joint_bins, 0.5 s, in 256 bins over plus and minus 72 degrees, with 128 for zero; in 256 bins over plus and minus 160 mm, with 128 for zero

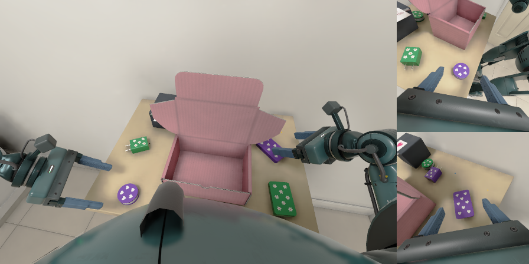R joints -17 25 24 134 -128 82 -21, 381 -311 73, 62 29 -73, 43 -90 1, 88. L joints -1 60 -10 122 -78 73 -64, 322 194 79, -4 -75 -66, -100 5 0, 86. Torso joints 373. Base. Head -8 50. Camera 105 -11 497, 64 -9 -77, -14 -99 0

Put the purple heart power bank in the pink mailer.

131 123 113 115 116 115 123 204 128 128 128 128 128 128 128 199 128 128 128 128 128 128
